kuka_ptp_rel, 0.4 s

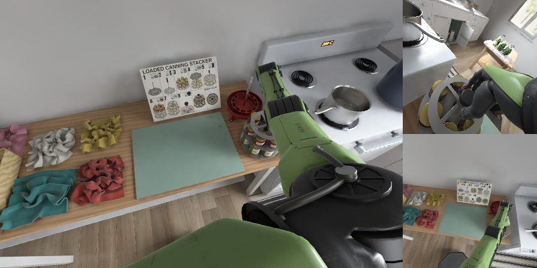R joints 46 33 27 -101 139, 447 -540 224, 10 -2 -99, -97 -22 -9, 53, tips 14 13 125, 24 81 125, 6 81 125, -10 40 65. Torso joints 945. Base. Head -25 57. Camera 114 -30 886, 49 -23 -84, -42 -91 0

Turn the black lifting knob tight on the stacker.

PTP_REL {A1 0.53, A2 0.38, A3 0.85, A4 -2.17, A5 0.22}
GRIP(60.5)
SET_thumb({thumb_x 1.3, thumb_y -3.7, thumb_z 0.5})
SET_index({index_x 0.0, index_y 3.6, index_z 0.1})
SET_middle({middle_x 1.0, middle_y 3.2, middle_z 0.0})
